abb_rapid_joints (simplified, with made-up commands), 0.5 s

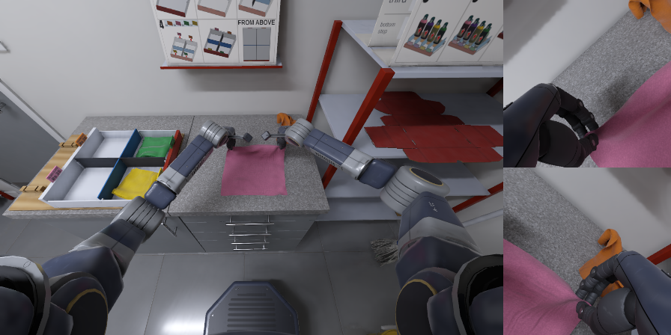R joints 27 66 -86 67 35 -52 50, 671 -129 63, 11 0 -99, 99 5 11, 0, tips 16 42 122, 24 56 125, 7 57 124, -11 43 56, -22 42 51. L joints 14 48 -51 65 15 -60 30, 669 88 62, 11 -1 -99, -99 9 -11, 0, tips 17 -42 122, 23 -56 125, 6 -53 123, -10 -43 56, -22 -42 51. Torso joints 653. Base. Head 0 52. Camera 110 0 637, 61 0 -79, 0 -100 0
T_ROB_R: MoveAbsJ [27.4,66.4,-86.2,66.7,35.0,-51.8,49.7], v10, fine, tool0;
T_ROB_R: g_MoveTo 0.0;
T_ROB_R: Set_thumb [15.7,42.1,122.2];
T_ROB_R: Set_index [23.5,56.0,124.6];
T_ROB_R: Set_middle [6.6,56.5,124.4];
T_ROB_R: Set_ring [-10.5,42.9,56.2];
T_ROB_R: Set_little [-22.1,42.0,51.4];
T_ROB_L: MoveAbsJ [14.4,48.5,-51.1,65.5,15.4,-59.8,30.3], v10, fine, tool0;
T_ROB_L: g_MoveTo 0.0;
T_ROB_L: Set_thumb [16.5,-42.2,122.3];
T_ROB_L: Set_index [23.2,-56.0,124.6];
T_ROB_L: Set_middle [5.7,-52.8,123.3];
T_ROB_L: Set_ring [-10.3,-42.9,56.0];
T_ROB_L: Set_little [-22.3,-42.1,51.2];
Set_torso [652.5];
Set_base [0.0,0.0,0.0];
Set_head [0.0,52.0];

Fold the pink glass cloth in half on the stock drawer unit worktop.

T_ROB_R: MoveAbsJ [33.6,65.1,-87.1,78.5,28.5,-54.2,53.3], v100, fine, tool0;
T_ROB_R: Set_thumb [17.4,54.4,117.2];
T_ROB_R: Set_index [22.1,48.5,121.8];
T_ROB_R: Set_middle [6.1,49.1,120.5];
T_ROB_R: Set_ring [-10.7,43.1,55.9];
T_ROB_R: Set_little [-21.7,42.0,51.4];
T_ROB_L: MoveAbsJ [19.3,44.5,-51.9,77.3,12.8,-62.5,29.2], v100, fine, tool0;
T_ROB_L: Set_thumb [17.4,-56.0,116.4];
T_ROB_L: Set_index [21.9,-48.7,122.2];
T_ROB_L: Set_middle [5.5,-47.5,120.6];
T_ROB_L: Set_ring [-10.8,-43.3,56.3];
T_ROB_L: Set_little [-22.0,-42.2,51.3];
Set_base [-0.1,-0.1,0.0];
